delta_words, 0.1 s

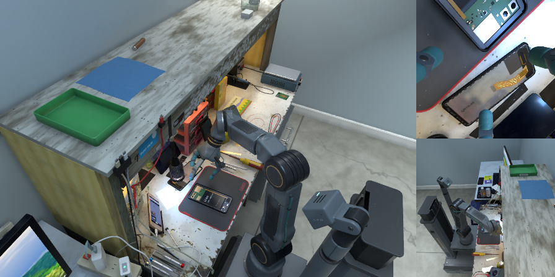R 1 887 739, -36 90 -24, -93 -35 9, 95, tips 0 -55 147, 48 28 147, -48 28 147. Camera 1689, 3 68 73, 100 -4 0

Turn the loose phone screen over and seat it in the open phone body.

R left 44 down 10 away 14 tipnear 1 cw 1 tipright 5 open 1t500500500i500500500m500500500
